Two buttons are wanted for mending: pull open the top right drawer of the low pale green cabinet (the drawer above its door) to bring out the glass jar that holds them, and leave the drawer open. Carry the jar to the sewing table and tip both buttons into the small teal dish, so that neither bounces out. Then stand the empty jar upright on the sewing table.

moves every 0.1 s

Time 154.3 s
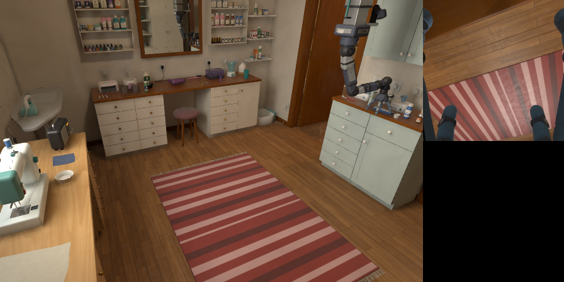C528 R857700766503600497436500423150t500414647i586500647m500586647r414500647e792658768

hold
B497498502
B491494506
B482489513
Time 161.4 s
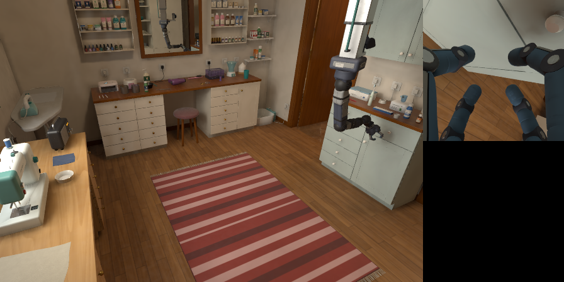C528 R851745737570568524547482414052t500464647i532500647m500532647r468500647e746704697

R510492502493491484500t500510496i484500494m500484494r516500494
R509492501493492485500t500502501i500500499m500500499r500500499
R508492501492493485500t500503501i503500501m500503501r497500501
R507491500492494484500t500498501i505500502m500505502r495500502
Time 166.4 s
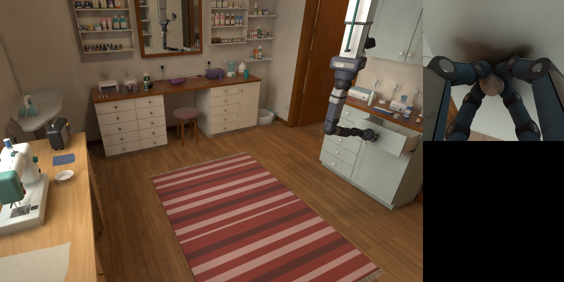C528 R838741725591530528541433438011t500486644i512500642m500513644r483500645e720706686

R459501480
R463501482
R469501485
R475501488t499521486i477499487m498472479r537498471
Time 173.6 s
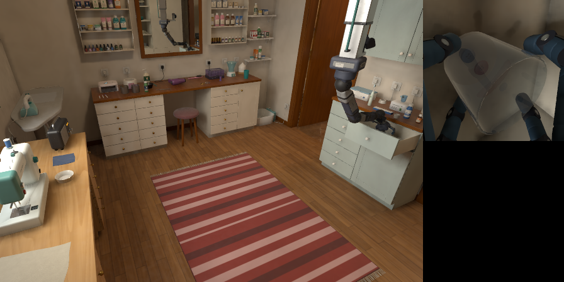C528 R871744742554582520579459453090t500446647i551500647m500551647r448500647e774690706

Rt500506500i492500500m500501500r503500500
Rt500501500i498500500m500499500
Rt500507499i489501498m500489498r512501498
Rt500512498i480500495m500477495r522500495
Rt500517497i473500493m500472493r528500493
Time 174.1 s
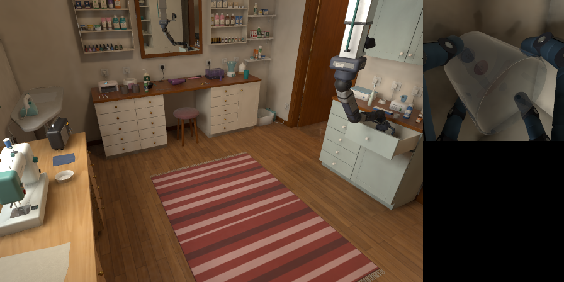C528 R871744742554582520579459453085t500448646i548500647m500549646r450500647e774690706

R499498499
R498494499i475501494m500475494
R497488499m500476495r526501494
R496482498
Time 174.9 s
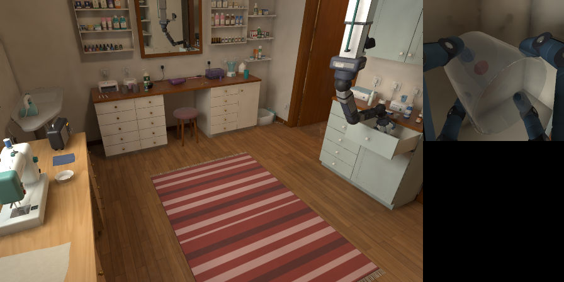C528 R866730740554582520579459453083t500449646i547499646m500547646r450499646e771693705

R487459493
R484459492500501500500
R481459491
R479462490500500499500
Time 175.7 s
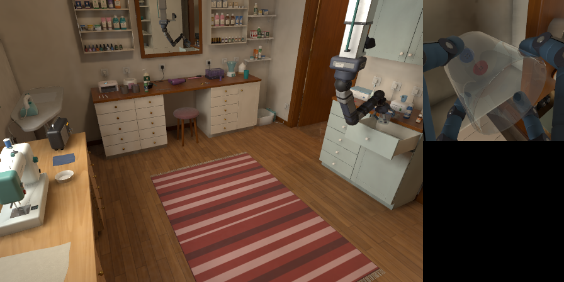C528 R852701733556581520578458453083t500449646i547499646m500547646r450499646e769694704

R497495498
hold
hold
Ri475502494m501477495
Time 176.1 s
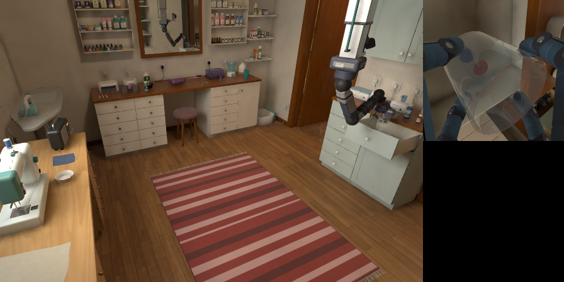C528 R851700733555581520578458453083t500449646i547499646m500547646r450499646e770694704

hold
B499501499
B496503498
B492505497
B488506496
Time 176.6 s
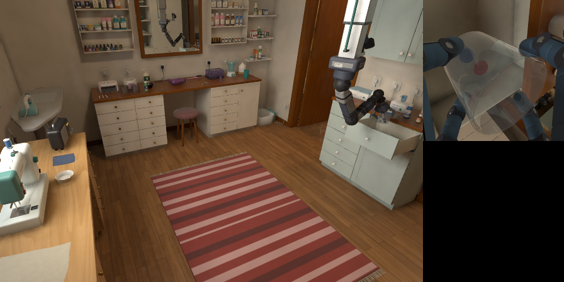C528 R849700731555581519577458452083t500449646i547499646m500547646r450499646e768694703

B485508495
B481510493
B478512492
B475514491
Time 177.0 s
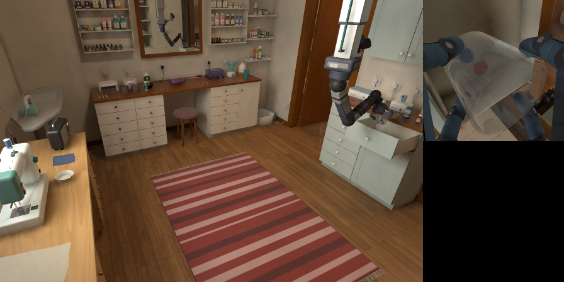C528 R840700726556581518576458451083t500449646i547499646m500547646r450499646e760694700

B472515490
B469517489
B466519488
B463521487
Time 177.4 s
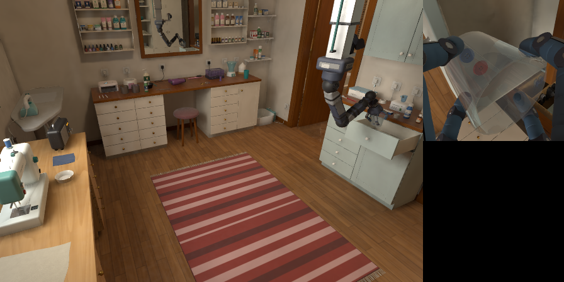C528 R827699718556581516575459448083t500449646i547499646m500547646r450499646e746694695

B460522485
B458523484
Rm502477495 B455525484
B452527483
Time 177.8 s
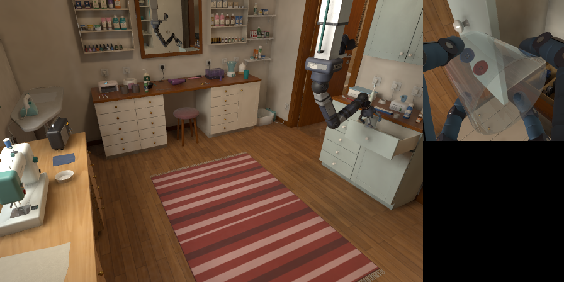C528 R808699707557581514572458445083t500449646i547499646m500547646r450499646e726694688

B450528482
B448529481
B446531480
B444532479
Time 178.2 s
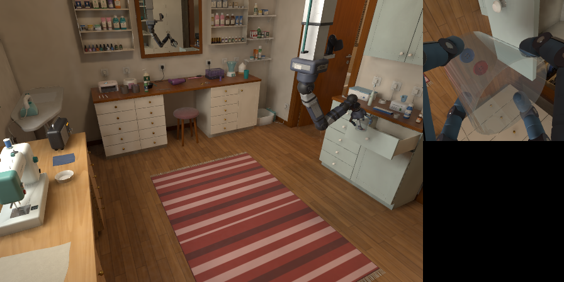C528 R783699695558581510569459440083t500449646i547499646m500547646r450499646e702694681

B442533479
B440533479
B439534478
B438535477
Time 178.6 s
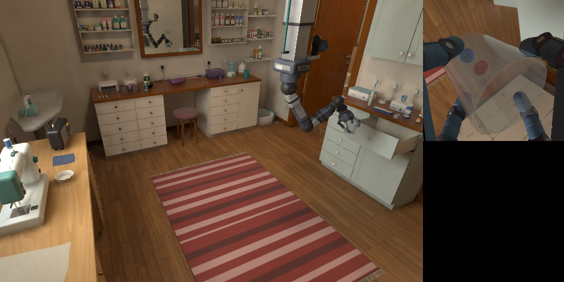C528 R755700684558581506565459436083t500449646i547499646m500547646r450499646e673694675

B436537476
B435537476
B434537476
B434537476
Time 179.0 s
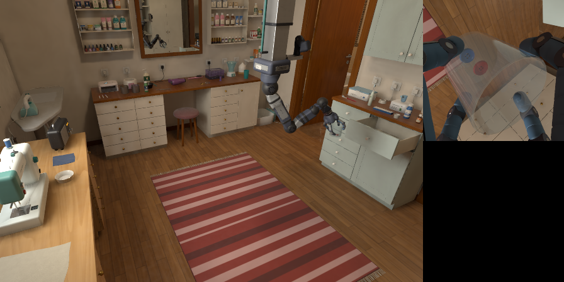C528 R724700673559581502560459432083t500449646i547499646m500547646r450499646e642694671

B433538476
B433539476
B432539476
B433538475
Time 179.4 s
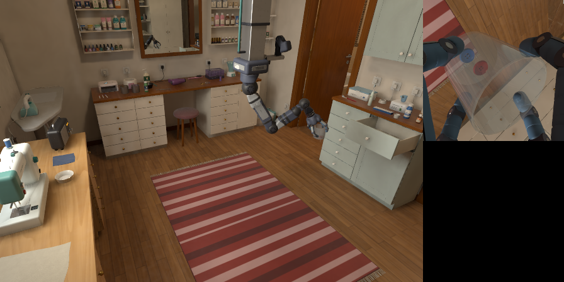C528 R691700665559581498555459428083t500449646i547499646m500547646r450499646e609694668

B433538475
B433538475
B433538476
B434537476
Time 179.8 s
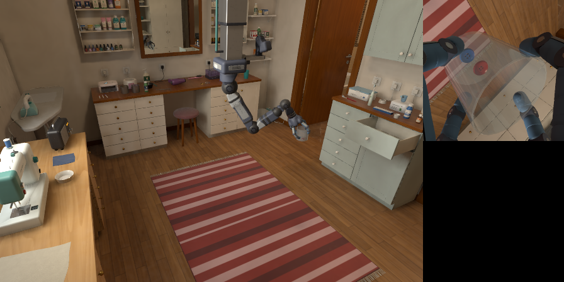C528 R657700659558581494550459424083t500449646i547499646m500547646r450499646e576694668

B435537476
B436536477
B437536477
B438535478
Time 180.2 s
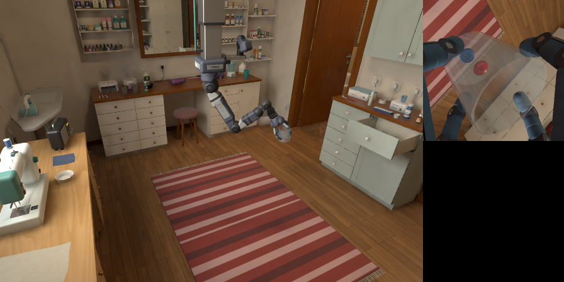C528 R625700656558581490544459420083t500449646i547499646m500547646r450499646e544694671

B440534478
B441533479
B443532479
B445531480
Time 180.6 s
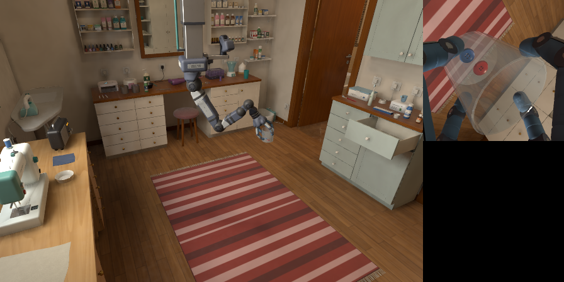C528 R595700655557581486539459418083t500449646i547499646m500547646r450499646e515694675

B447530481
B449528482
Ri475503494 B452527482
B455526483
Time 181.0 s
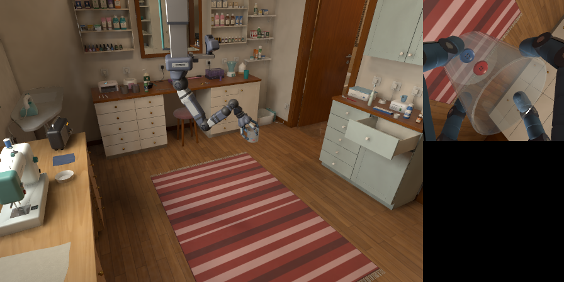C528 R570700655556581483534459416083t500449646i547500646m500547646r450499646e490694680

B457524484
B459523485
B462521486
B465519487
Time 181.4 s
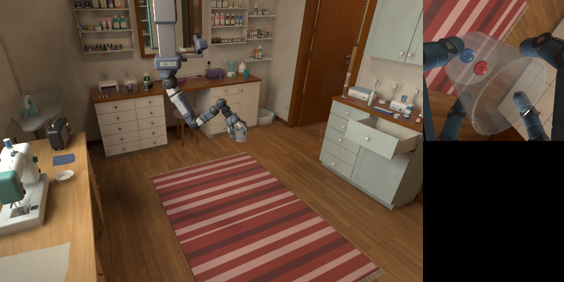C528 R550700657555581481531459414083t500449646i547500646m500547646r450499646e471694685

B468518489
B471516490
B474514491
B477512492
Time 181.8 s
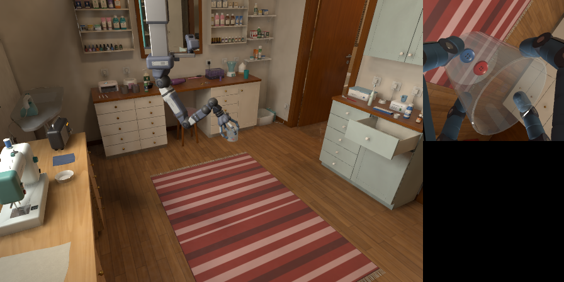C528 R536700658555581479528458413083t500449646i547500646m500547646r450499646e457694689

B480511493
B484509494
B487507495
B491505496
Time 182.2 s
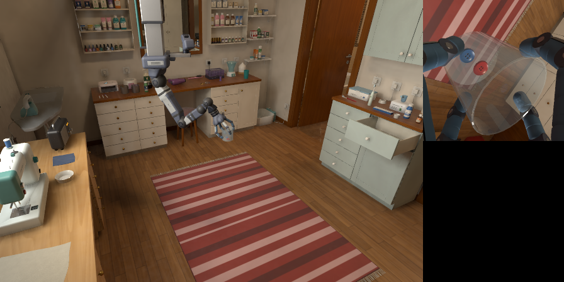C528 R528700659554581478527458413083t500449646i547500646m500547646r450499646e449694692

B494503498
hold
hold
hold
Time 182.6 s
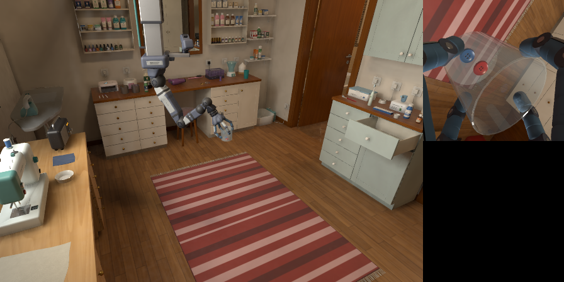C528 R527700659554581478526458413083t500449646i547500646m500547646r450499646e447694692

hold
hold
B499499498
B494498493
B487495484
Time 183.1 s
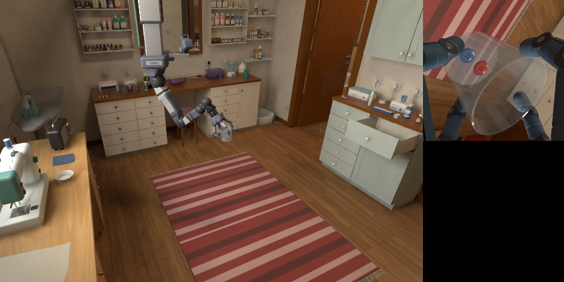C528 R526699657554581477525458413083t500449646i547500646m500547646r450499646e447694691

B479491475
B472488466
B466486457
B459484449
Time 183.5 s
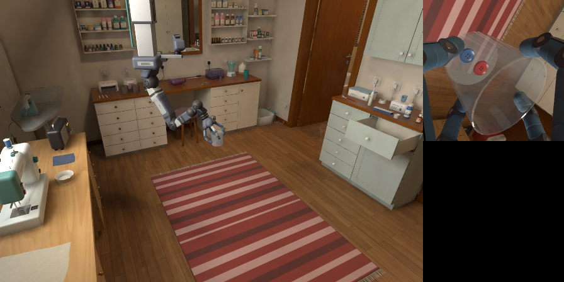C528 R507699639551581471516459410083t500449646i547500646m500547646r450499646e434694682

B453482443
B448481437
B444480431
B440478426
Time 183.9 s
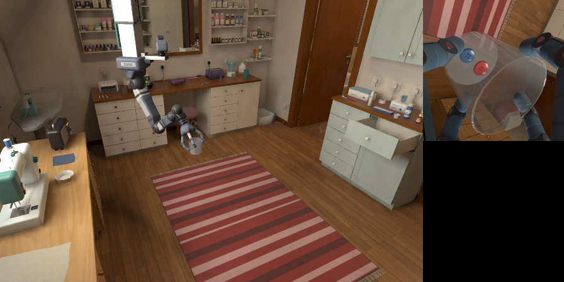C528 R469699611545581462498459409082t500449646i547500646m500547646r450499646e407694669

B437477422
B434476419
B432476417
B432476417
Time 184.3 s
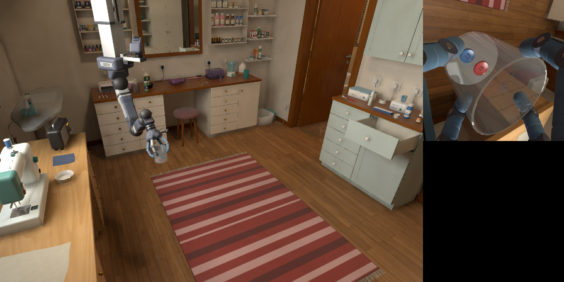C528 R415699588534581453476459412082t500449646i547500646m500547646r450499646e370694659

B432476417
B433476418
B435477421
B438478424
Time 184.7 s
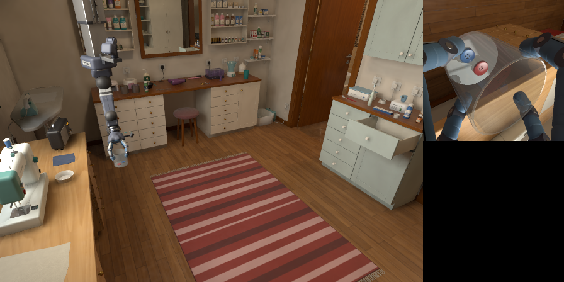C528 R358700579522581446456459420082t500449646i547500646m500547646r450499646e330694658

B442479428
B446480433
B451481439
B456483446
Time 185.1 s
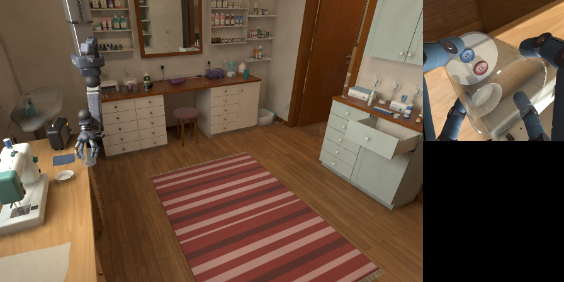C528 R311700582511581443441459430082t500449646i547500646m500547646r450499646e299694665

B462485454
B469488462
B476490470
B483493478
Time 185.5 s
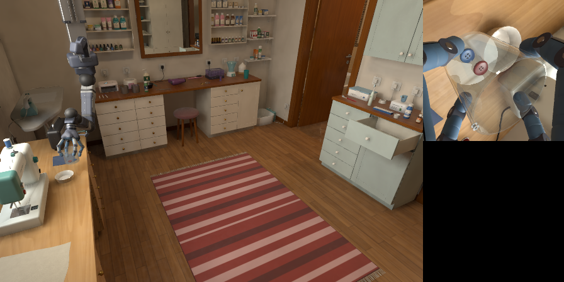C528 R286700587505581442434459437082t500449646i547500646m500547646r450499646e281694672

B490496487
hold
hold
hold
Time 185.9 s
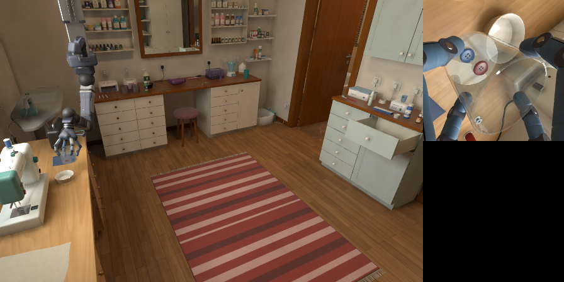C528 R283699588504581441433458438082t500449646i547500646m500547646r450499646e277694674

hold
hold
hold
R500500500500495504500
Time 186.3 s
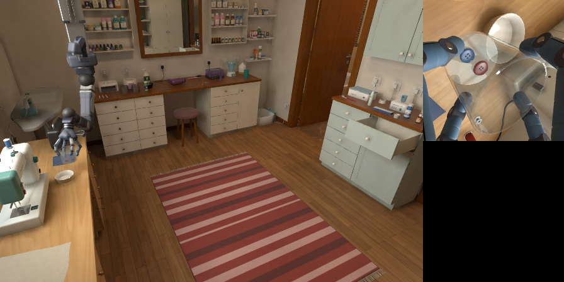C528 R283700588504581442434458438082t500449646i547500646m500547646r450499646e278694674

R500500500499489508500
R500499500499482513500
R500499500499475518500
R500499500499469522500
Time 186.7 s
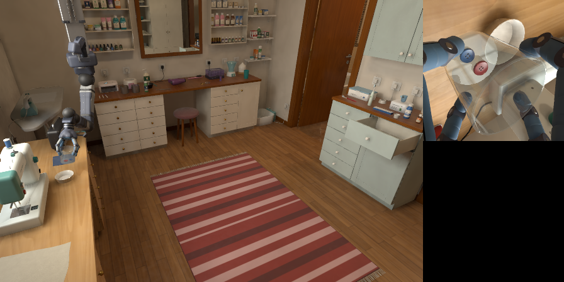C528 R283700588504581442466446423082t500449646i547500646m500547646r450499646e277694674

R500500500498465525500
R500500500498463527500
R500500500498462528500
R500499500498462528500
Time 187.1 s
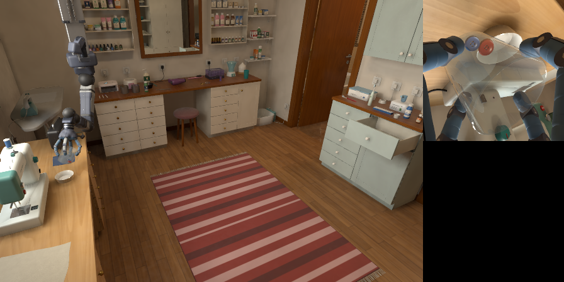C528 R283700588504581441533444424082t500449646i547500646m500547646r450499646e277694674

R500499500498462527500
R500500500499462527500
R500500500499463528500
R500499500498463528500
